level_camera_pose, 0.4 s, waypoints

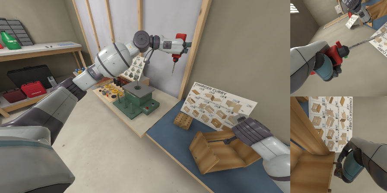R 577 466 317, 78 62 -7, 16 -9 98, 0, tips 26 45 133, 28 67 136, 9 56 80. L 229 100 593, 80 10 60, -60 11 79, 0, tips 13 -56 140, 27 -38 131, 8 -44 97. Base. Head 33 36. Camera 1449, 0 59 81, 100 0 0
R644616329578562493516491598000t500500500i500500500m500500500 L557525398580510560440511579000t500500500i500500500m500500500 B500500500 E500500

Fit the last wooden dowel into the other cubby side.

R644618329579562493516491598000t500504498i501496497 L557525398580511560439511579000t504481492i499503497m501505495 E499500
